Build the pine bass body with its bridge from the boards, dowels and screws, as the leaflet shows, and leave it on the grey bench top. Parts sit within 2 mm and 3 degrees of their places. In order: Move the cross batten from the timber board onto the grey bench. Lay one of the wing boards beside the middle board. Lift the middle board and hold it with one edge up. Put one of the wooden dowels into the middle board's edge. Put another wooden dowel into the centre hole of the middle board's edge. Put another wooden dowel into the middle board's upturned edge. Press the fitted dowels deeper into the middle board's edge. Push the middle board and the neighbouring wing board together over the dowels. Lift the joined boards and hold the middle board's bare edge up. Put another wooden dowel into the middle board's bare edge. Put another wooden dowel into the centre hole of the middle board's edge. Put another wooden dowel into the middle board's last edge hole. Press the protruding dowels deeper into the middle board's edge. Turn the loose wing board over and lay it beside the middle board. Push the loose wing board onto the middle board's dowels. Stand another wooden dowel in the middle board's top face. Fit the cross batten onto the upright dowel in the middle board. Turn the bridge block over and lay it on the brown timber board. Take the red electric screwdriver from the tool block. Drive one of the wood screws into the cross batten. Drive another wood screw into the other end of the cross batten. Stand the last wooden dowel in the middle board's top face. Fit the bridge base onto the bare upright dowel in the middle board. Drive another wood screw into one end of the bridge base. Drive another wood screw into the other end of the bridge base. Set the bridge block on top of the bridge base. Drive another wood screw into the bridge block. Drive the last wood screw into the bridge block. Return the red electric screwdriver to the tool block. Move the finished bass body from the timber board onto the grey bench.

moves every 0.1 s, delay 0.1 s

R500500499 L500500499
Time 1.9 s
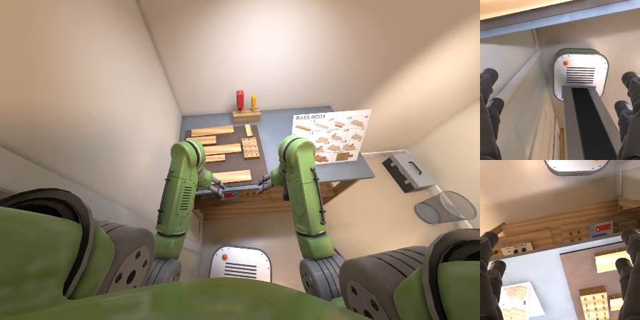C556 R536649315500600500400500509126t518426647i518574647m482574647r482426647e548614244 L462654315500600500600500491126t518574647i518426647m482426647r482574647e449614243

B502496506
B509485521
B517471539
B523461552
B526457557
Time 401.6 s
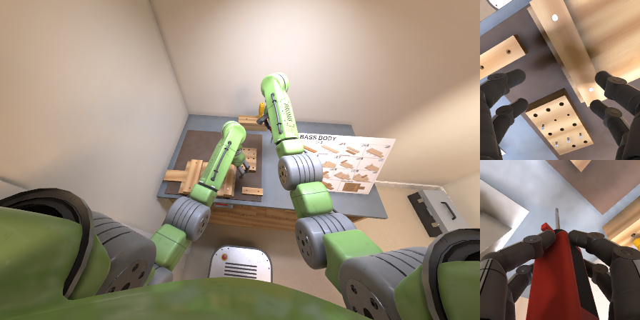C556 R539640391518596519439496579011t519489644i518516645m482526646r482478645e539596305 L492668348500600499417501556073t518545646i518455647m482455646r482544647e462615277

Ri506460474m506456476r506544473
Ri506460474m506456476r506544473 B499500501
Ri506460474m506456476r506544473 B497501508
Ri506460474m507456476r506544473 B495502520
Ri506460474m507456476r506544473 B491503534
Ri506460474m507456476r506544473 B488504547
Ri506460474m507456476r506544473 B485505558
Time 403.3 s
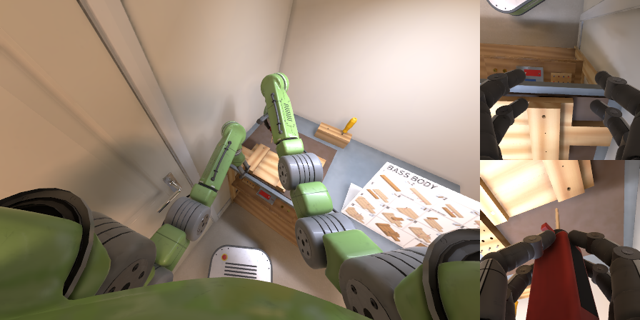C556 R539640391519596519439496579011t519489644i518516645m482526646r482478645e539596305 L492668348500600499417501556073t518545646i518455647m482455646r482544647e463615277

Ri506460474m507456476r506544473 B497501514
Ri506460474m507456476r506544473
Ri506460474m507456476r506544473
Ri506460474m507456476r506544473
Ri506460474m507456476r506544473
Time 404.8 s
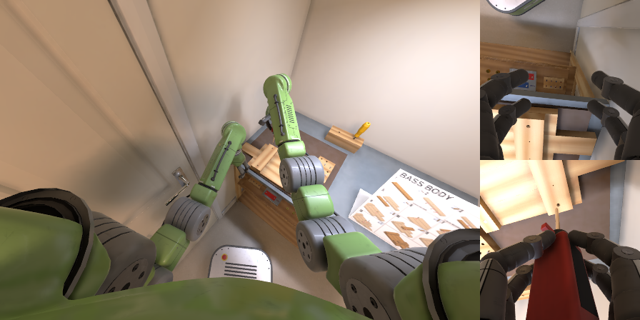C556 R542640389518596519439496579011t519488644i518516645m482526646r482478645e541598302 L492668348500600499417501556062t518538647i518461647m482460646r482539647e463615277

R543502474i506460474m507456476r506544473 Lt500488500i500512500m500512500r500488500
R544503473499500501500i506460474m507456476r506544473 Lt500488500i500512500m500512500r500488500
R544503473i506460474m507456476r506544473 Lt500488500i500512500m500512500r500488500
R543502474i506460474m507456476r506544474 Lt500495500i500507500m500511500r500495500
R543502474i506460474m507456476r506544474 Lt500495500i500505500m500505500r500495500
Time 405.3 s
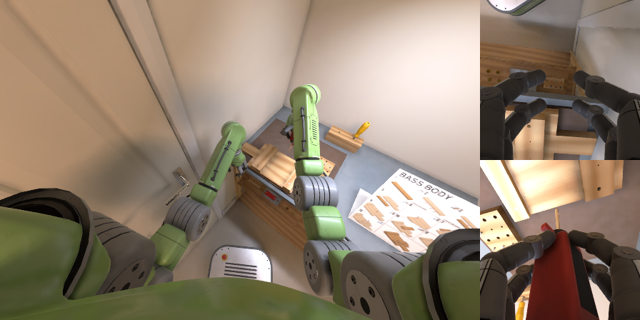C556 R564642377517597519439495579011t519488644i518516645m482526646r482478645e550606291 L492668348500600499417501556025t518519647i518479647m482478647r482521647e462615278

R542502474i506460474m507456476r506544474 Lt500499500i500501500m500501500r500499500
R542502473i506460474m507456476r506544473 Lt500495499i500507498m500505498r500492498
R543502473i506460474m507456476r506544473 Lt500499500i500503500m500502500r500497500
R543503474i506460474m507456476r506544474 Lt500495499i500507498m500507498r500493498
R542505474500500500500i506460474m507456476r506544474 Lt500501501i500499501m500499501r500501501
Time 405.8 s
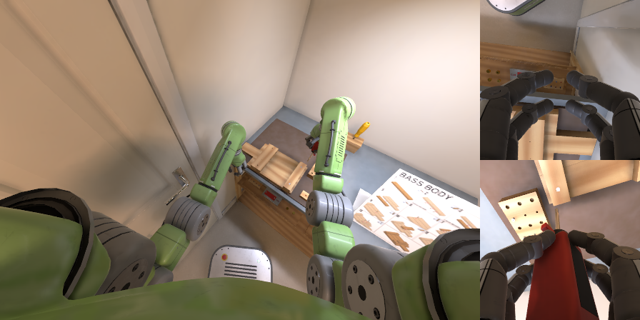C556 R588644363517597519439495579011t519488644i518516645m482526646r482478645e559611281 L492668348500600499417501556012t518514646i518486646m482486646r482514646e462615278

R538507476i506460474m507456476r506544474 Lm500499501
R533509479i506460474m507456476r506544473
R525509483i506460474m507456476r506544473 Lt500501500
R518507487i506460474m507456476r506544474
R510504492i506460474m507456476r506544474
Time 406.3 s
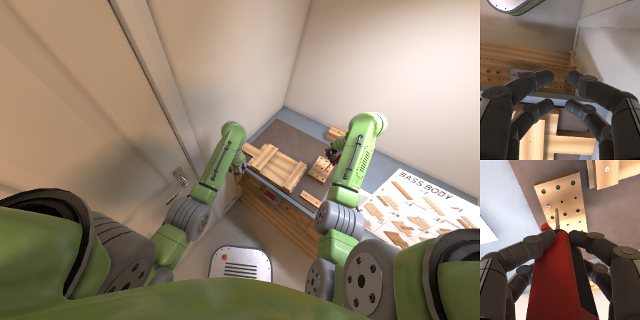C556 R607649352517597519439495579011t519488644i518516645m482526646r482478645e565615275 L492668348500600499417500556013t518514647i518486647m482486647r482514647e462615278

R503500496i506460474m507456476r506544474e503505503
Ri506460474m507456476r506544473e502504504
Ri506460474m507456476r506544473e502503504
Ri506460474m507456476r506544473e502503504
Ri506460474m507456476r506544473e502503504
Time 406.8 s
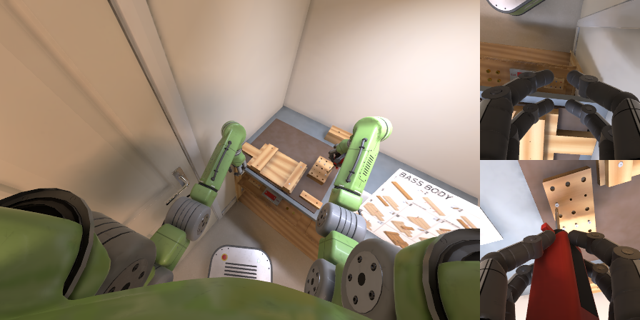C556 R610650351517597519439495579011t519488644i518516645m482526646r482478645e566616274 L492668348500600499417500556013t518515647i518485647m482486647r482514647e462615278

Ri506460474m507456476r506544473e502503504
Ri506460474m507456476r506544473e502503504 L498499499
Ri506460474m507456476r506544473e502503504
Ri506460474m507456476r506544473e502503504
Ri506460474m507456476r506544473e502503504
Ri506460474m507456476r506544473e502503504
Ri506460474m507456476r506544473e502503504
Ri506460474m507456476r506544473e502503504
Ri506460474m507456476r506544473
R497500498i506460474m507456476r506544473
R496502498i506460474m507456476r506544473
R497503499i506460474m507456476r506544473
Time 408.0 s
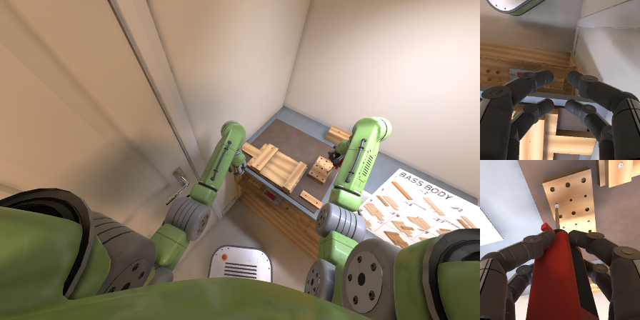C556 R610651350517597519439495579011t519488644i518516645m482526646r482478645e566616274 L491668348500600499417500556013t518515647i518485647m482486647r482514647e462615278

R498503499i506460474m507456476r506544473
R499503499i506460474m507456476r506544473
R499504499i506460474m507456476r506544473
R499504499i506460474m507456476r506544473
R498504498i506460474m507456476r506544473
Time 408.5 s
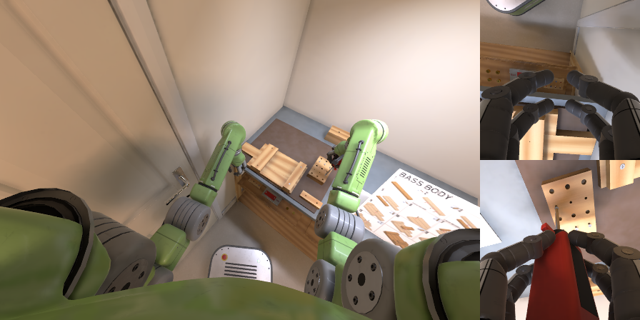C556 R609653351517597519439495579011t519488644i518516645m482526646r482478645e565617273 L492668348500600499417500556013t518515647i518485647m482486647r482514647e462615278

Ri506460475m507456477r506544474e501507503
R499503499499500500500i506460475m507456477r506544474
R500499499i506460475m507456477r506544474
R500494499i506460474m507456476r506544473 L500500500500499500500
R500486499i506460474m507456476r506544473 L497499498500496500500
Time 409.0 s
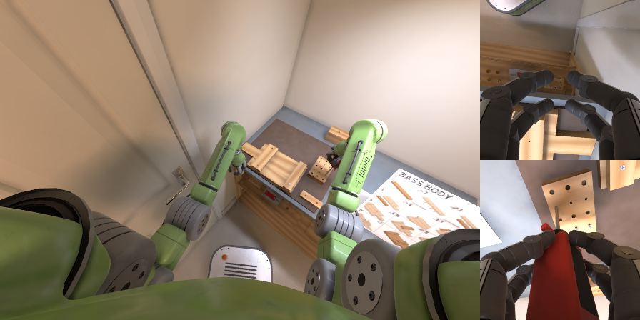C556 R609653351517597518439496579011t519488644i518516645m482526646r482478645e566618274 L492668349500600499417500556013t518515647i518485647m482486647r482514647e462615278

R499477499i506460474m507456476r506544473 L494499497500493500500
R498472497i506460474m507456476r506544473 L491499495500490500500
R494473498i506460474m507456476r506544473 L490499495500488500500
R484481501i506460474m507456476r506544473 L490499495500487500500
R472489504i506460474m507456476r506544473e491497502 L490500496500487500500
